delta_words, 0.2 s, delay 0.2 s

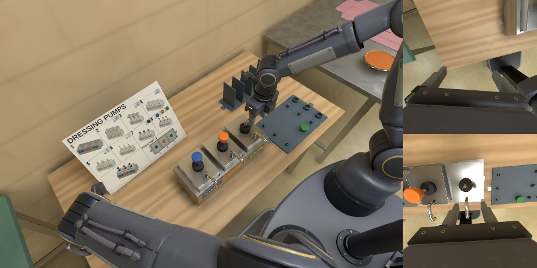R 174 665 501, 0 100 -1, 76 1 65, 51. L -207 602 89, 0 100 0, 94 0 34, 110. Base. Camera 906, -4 83 55, 100 5 0

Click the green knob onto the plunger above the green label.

R right 93 down 67 away 43 tipaway 0 L right 0 tipaway 0 B500500500
